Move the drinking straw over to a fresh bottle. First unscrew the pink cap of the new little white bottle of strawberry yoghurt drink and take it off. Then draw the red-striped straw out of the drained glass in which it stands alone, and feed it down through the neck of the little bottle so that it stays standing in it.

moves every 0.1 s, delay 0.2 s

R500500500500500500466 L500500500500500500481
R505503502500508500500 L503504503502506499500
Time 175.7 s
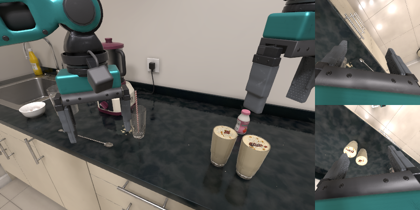C528 R550533309500600499407500464094e611494272 L470553315500600500407500464094e411510272

R513509505501520500500 L508509507505515498500
R521514508503531500500 L512513509508523497500
R526517510504539500500 L513515510510529497500
R529518511506543500500e515521487 L513515511512533497500
R530519512508545500500e514520484 L513514511514535498500
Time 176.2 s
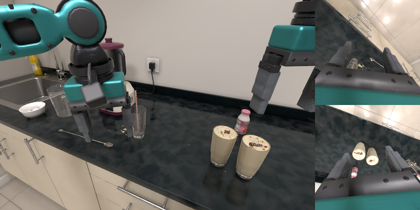C528 R556538312500600502400500500078e614498270 L474558318505600508401505491075e411513273

R530519512510546502500e512518480 L512513511515536500500
R531519512511545503500e509510473 L512512510516536502500
R531518513512545504500e504499467 L511512510517535504500
R531518512513545506500e499493465 L510511509518534505500
R531518513513544508500 L510510509519534506500
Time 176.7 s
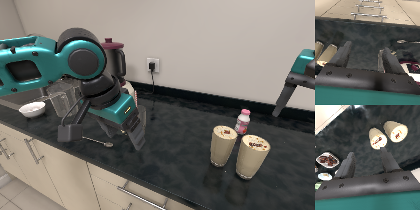C528 R573549319504598518435489575060e622508260 L481565324517594529418498557075e408521274

R531518514513544510500 L511510509520533507500e493507497
R529518516512544511500 L511510509521532509500
R528518518511544513500 L510509509522531510500
R526518522510544515500 L509509509522530512500
R524517525509543516500 L509509509523529513500
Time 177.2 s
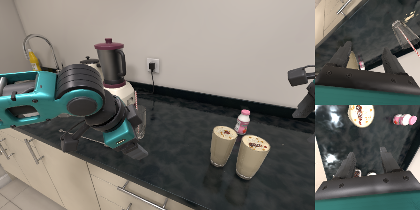C528 R589560327509594534517465592060e621505245 L487571330529583548469460586075e404526273

R520516527506543517500 L510509509524528514500
R516515530504543517500 L510509508525526515500e500501500
R511513533502543517500 L510509508525524516500e501502501
R507511534500544518500 L509508509526523518500
R502509535499544517500 L509509509527522519500
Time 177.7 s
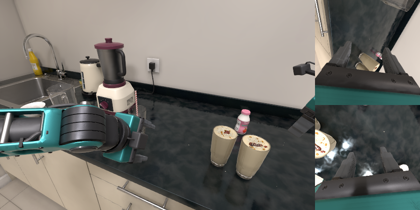C528 R601568342510593536587474541060e622507253 L492576334539566565528425560075e403529272

R498507535497544516500e501544546 L510509509527521519500
R496505533496541514500 L509508508525518518500
R496504528496536511500 L508507507523514517500
R496503524496534509500e479562545 L507506507522511516500
R493502527495537509500 L508508508523511517500
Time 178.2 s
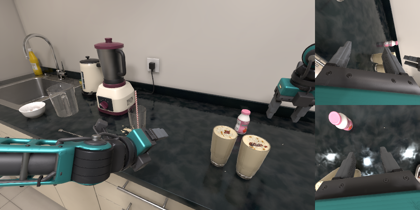C528 R600573361507597523593502463060e622528277 L497581339546546576569428502075e405533274

R490500532494542509500 L510509510527512520500
R488502534494544508500e460508545 L510511512528511522500
R490500534496544505500e462494539 L511511512527509522500
R492499532497542503500 L511511511525507520500
R492500529498537503500 L511512511522506517500
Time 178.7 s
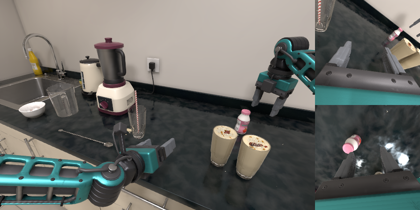C528 R596574377502600508539507408060e604549303 L503586345549526583586469459075e411541277

R494499525500531501500 L510513513514503510500
R497498520501525500500 L509513514
R499498512502515500500 L506509509500500500500
R500499505
hold
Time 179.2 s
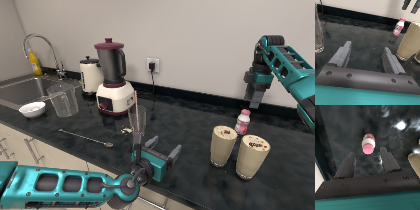C528 R592574390501600504480504402060e586542318 L508593352551514585586500448075e420550280

R501499501500500500500 L500499500
hold
hold
R498509499498501500486
R496517497495503501500
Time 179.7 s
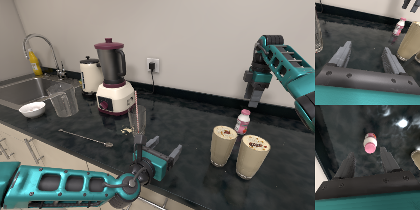C528 R592574391501600505478505403060e584541318 L508593352551514585586500448075e421550280

R496520498496504501500
R498520499499504501500
R499517499
R500513500500501500500
R500507500
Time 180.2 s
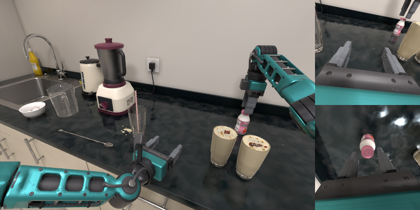C528 R590584390500600500473500404046e583544319 L508593352551514585586500448075e421550280

hold
hold
hold
R500500500500500500496 L500500500500500500496
hold
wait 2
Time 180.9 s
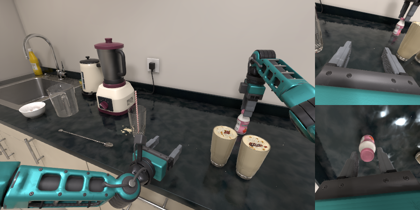C528 R590586390500600500472500404046e584546318 L508593352551514585586500448075e421550280

hold
hold
hold
R500500500500500500496
hold
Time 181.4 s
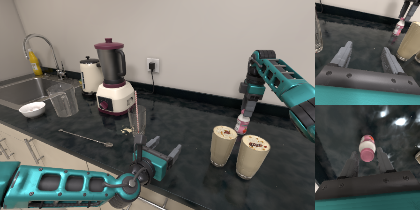C528 R590586390500600500472500404042e584546318 L508593352551514585586500448071e421550280

R500500500500500500496
hold
R500500500500500500496
hold
R500500500500500500496
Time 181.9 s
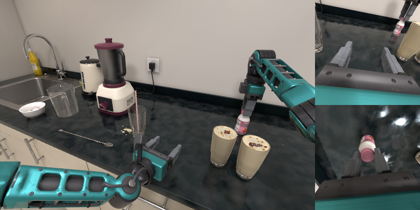C528 R590586390500600500472500404034e584546318 L508593352551514585586500448071e421550280

R499499500
R495494499
R489488498
R478489495
R467493492
R460498490e502511497
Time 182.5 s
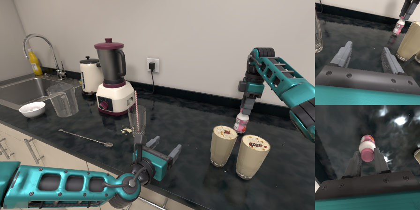C528 R588583390500600500472500404033e584546318 L508593352551514585586500448071e421550280

R455500489e503506497
R453500488e502501499 Le502496501
R452500488e499497501
R451501489e497493502
R451501489e493492505
